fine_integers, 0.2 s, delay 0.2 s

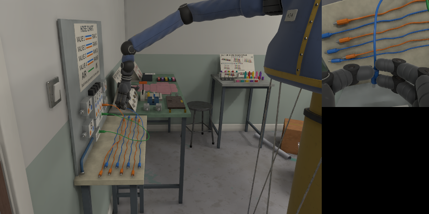R 756 -673 117, 13 -6 -99, 47 88 1, 2, tips 0 -13 159, 15 9 160, -15 13 161. Base. Camera 870 772 606, -22 -92 -32, -97 23 1
75587,-67288,11667,7218,29104,-433,159,0,-1332,15906,1517,877,16023,-1517,1278,16067,0,0,0

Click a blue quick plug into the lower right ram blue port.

79148,-65245,13338,3144,29881,-279,56,0,368,14706,1517,-523,15124,-1517,-322,15167,-6,-3,-2
